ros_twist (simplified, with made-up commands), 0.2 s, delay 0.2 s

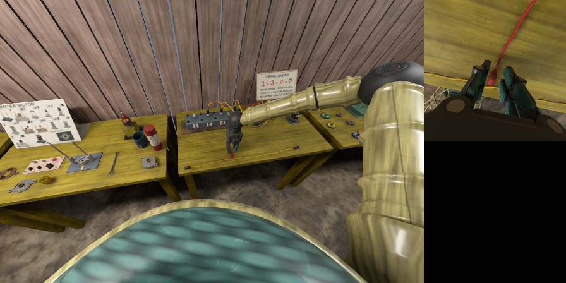R 674 -25 843, 0 0 -100, 31 -95 -1, 29. Base. Camera 126 12 1548, 63 10 -77, 16 -99 0

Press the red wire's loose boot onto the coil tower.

twist: {linear: {x: 0.000, y: 0.003, z: -0.042}, angular: {x: 0.00, y: 0.01, z: -0.02}}
gripper: {position: 0.029}
cmd_vel: {linear: {x: 0.000, y: 0.000}, angular: {z: 0.00}}
